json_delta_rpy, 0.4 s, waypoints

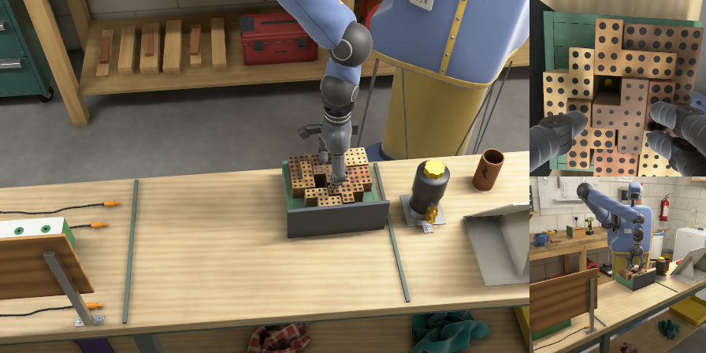R 665 -60 127, 0 1 -100, -82 -57 0, 60, tips 0 -42 176, 15 41 178, -15 41 178. Base. Camera 1534 279 1258, -53 -33 -78, -49 87 -3

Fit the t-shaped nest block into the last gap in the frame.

{"arm": {"position": {"x": -0.6, "y": -0.9, "z": 26.5}, "rotation": {"roll": 0.3, "pitch": 0.0, "yaw": 0.3}, "grip": 0.41, "thumb": {"thumb_x": 0.0, "thumb_y": -0.4, "thumb_z": 0.0}, "index": {"index_x": 0.0, "index_y": 0.9, "index_z": 0.1}, "middle": {"middle_x": 0.0, "middle_y": 0.5, "middle_z": 0.1}}, "base": {"forward": -0.1, "left": 0.2, "turn_left": 0.0}}
